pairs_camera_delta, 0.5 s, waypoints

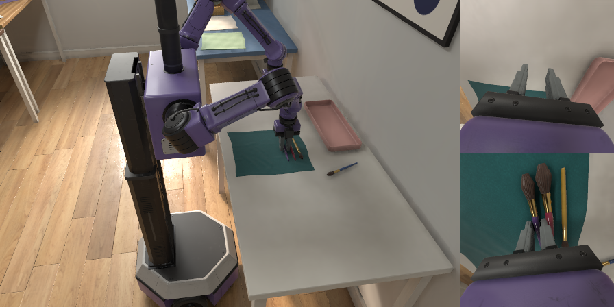R 221 -27 1397, 1 77 64, 99 -7 7, 17. L 192 -262 1550, 2 77 64, 99 -8 8, 38. Base. Camera 893, -1 -77 -64

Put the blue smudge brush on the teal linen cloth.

R: position x=+1 y=-30 z=-25 rotation rx=+0.0 ry=+0.4 rz=+0.3 | L: position x=+0 y=+0 z=+0 rotation rx=+0.1 ry=+0.0 rz=+0.0 | base forward=+0 left=+0 turn_left=+0.0
